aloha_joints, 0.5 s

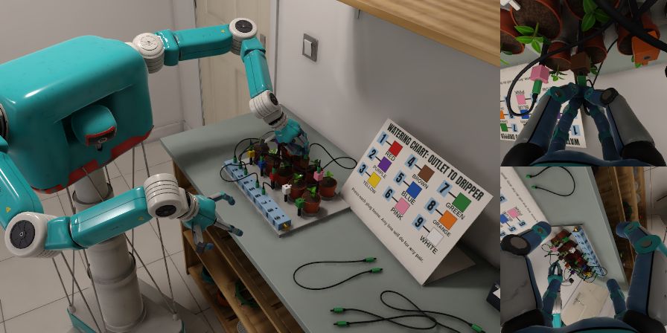R joints 60 24 -31 76 75 -80 -133, 565 -37 247, 14 63 -76, -99 7 -12, 100, tips 0 -57 124, 57 0 123, 0 57 123, -57 0 123. L joints 64 78 -82 110 44 -69 56, 509 459 161, 48 38 -79, -88 19 -44, 0, tips 0 4 123, 7 0 123, 0 -9 124, -9 0 123. Torso joints 529. Base. Camera 1094 -652 1003, -47 66 -59, 81 58 0
[1.116, 1.364, -1.425, 1.913, 0.769, -1.204, 0.976, 0.00, 0.000, 0.004, 0.123, 0.007, 0.000, 0.123, 0.000, -0.009, 0.124, -0.009, 0.000, 0.123, 1.046, 0.415, -0.548, 1.331, 1.303, -1.389, -2.320, 0.79, 0.000, -0.057, 0.124, 0.057, 0.000, 0.123, 0.000, 0.057, 0.123, -0.057, 0.000, 0.123, 0.529, 0.000, 0.000, 0.000]

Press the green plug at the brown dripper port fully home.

[1.122, 1.371, -1.420, 1.918, 0.781, -1.209, 0.968, 0.00, 0.000, -0.007, 0.116, -0.010, 0.000, 0.112, 0.000, 0.010, 0.112, 0.009, 0.000, 0.112, 1.046, 0.415, -0.548, 1.331, 1.303, -1.389, -2.320, 0.80, 0.000, -0.057, 0.124, 0.057, 0.000, 0.123, 0.000, 0.057, 0.123, -0.057, 0.000, 0.123, 0.529, 0.000, 0.000, 0.000]
